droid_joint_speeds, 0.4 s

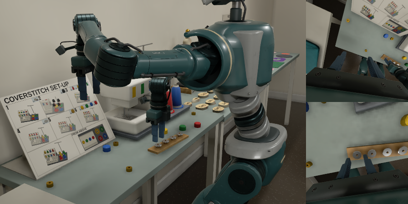R joints 76 7 -106 107 -109 78 -75, 297 43 57, 1 0 -100, 0 -100 0, 38. L joints 119 79 -102 118 -77 102 -131, 356 357 304, -1 -1 -100, 16 -99 1, 64. Torso joints 377. Base. Camera -363 1148 599, 50 -81 -30, -85 -53 0

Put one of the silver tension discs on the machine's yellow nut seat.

[-0.04, 0.00, -0.04, -0.04, -0.05, -0.04, -0.01, 0.65, 0.00, 0.00, 0.00, 0.00, 0.00, 0.00, 0.00, 0.42, 0.000, 0.000, 0.000, 0.000]
